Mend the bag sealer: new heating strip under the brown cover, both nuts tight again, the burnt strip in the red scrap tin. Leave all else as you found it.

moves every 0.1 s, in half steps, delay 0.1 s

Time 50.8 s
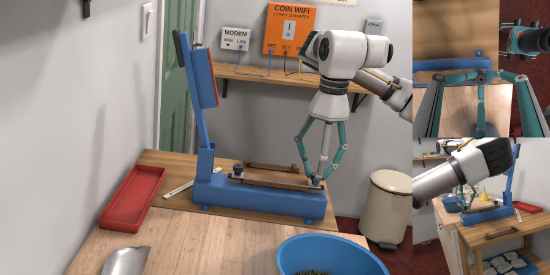C522 R574612471501600500584500445019t500484699i514509699m486508699e588556559

R501498496500340500500t500508497i490494496m512494496e497510505
R501498496498340500500t500507498i491494497m511494497e499506504
R503498497498340500500m511494496e501502504
R503496497500340500500t500508498i489493496m512493496e501500506
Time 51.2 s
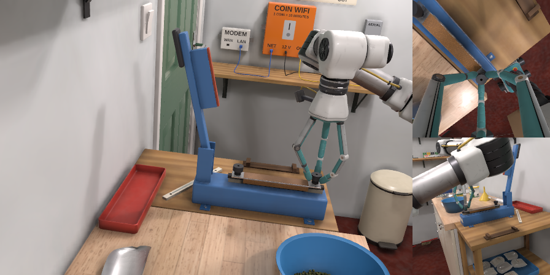C522 R574612471500600500595500530019t500485699i514509699m486508699e588556559

R503496497500340500500t500510497i488493495m514492495
R501494498500348500500i487493495e485538497
R501490498500388500500
R501482498m513491495
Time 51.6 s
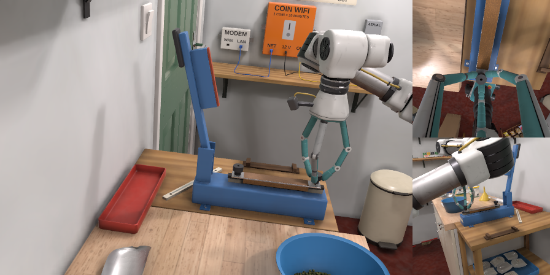C522 R574611471500600500529500596019t500485699i514508699m486508699e587560559

R501472498
R501466498500492500500t500507498i491496497m509494496
R501472498
hold
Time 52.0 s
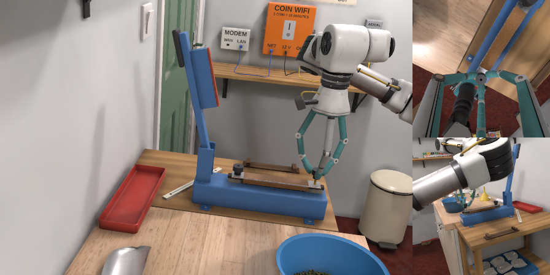C522 R574608471500600500511500599019t500484699i514508699m486508699e587559558

hold
hold
hold
R510498518500542500500e515484527
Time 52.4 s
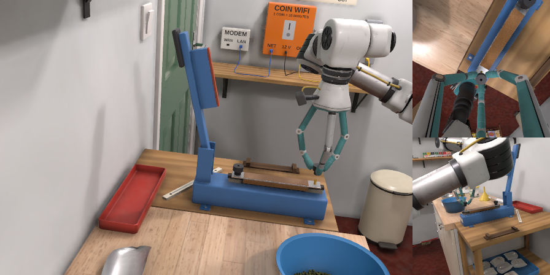C522 R574606471500600500510500599019t500484699i514509699m486508699e587558558

R519498537500584500500t500506498i493496497m509494497e529470553
R527500553500616500500i493496498e543456568
R530504557500628500500t500505499i494496498m508494497
R527510553500632500500t500506499i492496498m509494497
